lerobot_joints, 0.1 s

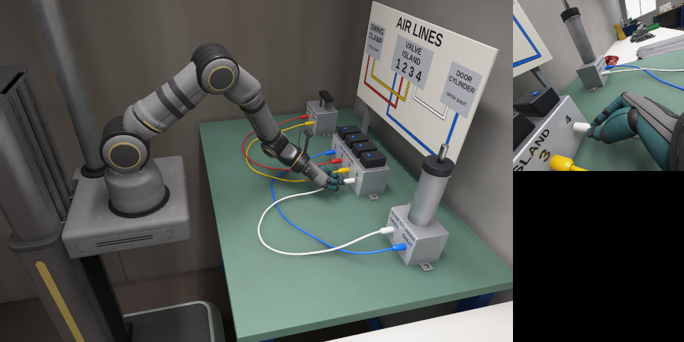R joints -1 47 14 106 63 -55 48, 606 -1 43, 89 7 -45, -1 -98 -17, 0, tips 13 31 105, 14 45 106, 5 36 59. Torso joints 576. Base. Camera 198 -746 655, 17 80 -58, 98 -21 0
{"j1.pos": -1.2, "j2.pos": 47.3, "j3.pos": 14.1, "j4.pos": 106.3, "j5.pos": 63.0, "j6.pos": -55.0, "j7.pos": 48.3, "grip.pos": 0, "thumb_x.pos": 12.5, "thumb_y.pos": 31.4, "thumb_z.pos": 105.0, "index_x.pos": 13.5, "index_y.pos": 45.4, "index_z.pos": 106.1, "middle_x.pos": 5.2, "middle_y.pos": 36.5, "middle_z.pos": 59.0, "t1.pos": 576.3, "forward.pos": 0.0, "left.pos": 0.0, "turn_left.pos": 0.0}

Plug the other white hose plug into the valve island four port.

{"j1.pos": -1.2, "j2.pos": 48.2, "j3.pos": 13.9, "j4.pos": 104.2, "j5.pos": 63.2, "j6.pos": -54.4, "j7.pos": 47.3, "grip.pos": 0, "thumb_x.pos": 13.4, "thumb_y.pos": 41.2, "thumb_z.pos": 102.0, "index_x.pos": 15.7, "index_y.pos": 33.4, "index_z.pos": 102.3, "middle_x.pos": 5.2, "middle_y.pos": 36.4, "middle_z.pos": 59.5, "t1.pos": 576.3, "forward.pos": 0.3, "left.pos": -0.2, "turn_left.pos": 0.0}
